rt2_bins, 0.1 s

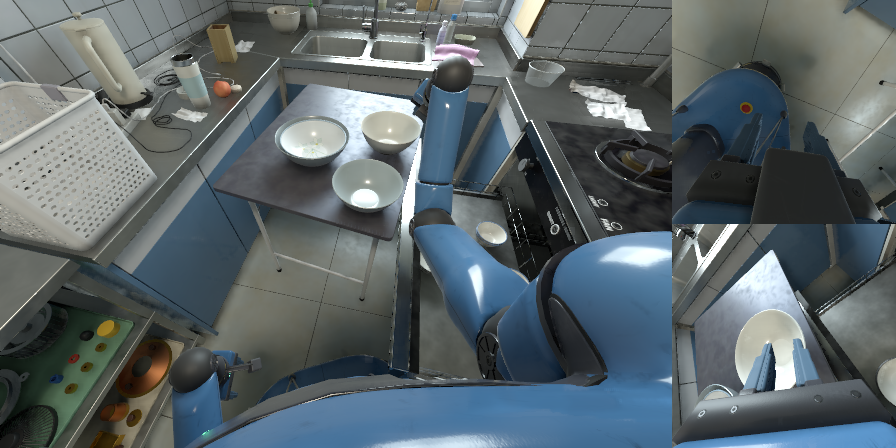R 710 -447 495, 64 -25 -73, -68 -63 -38, 27. L 230 222 127, 2 0 -100, 97 -26 2, 60. Base. Head -15 53. Camera 101 -20 878, 58 -15 -80, -26 -97 0

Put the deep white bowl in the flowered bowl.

0 125 124 120 128 128 128 182 128 128 128 128 128 128 92 128 128 128 128 128
